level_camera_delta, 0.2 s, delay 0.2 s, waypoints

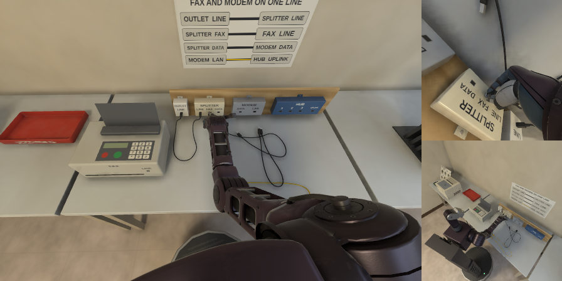R -1 592 567, -19 11 98, 0 99 -11, 0, tips 9 35 103, 13 50 106, 5 38 52, -9 36 47, -19 35 43. Base. Head -19 55. Camera 655, 0 82 57, 100 0 0

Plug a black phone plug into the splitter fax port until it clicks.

R502495516496501499501t508527485i507467481m500500500r500500500l500500500 B500500500
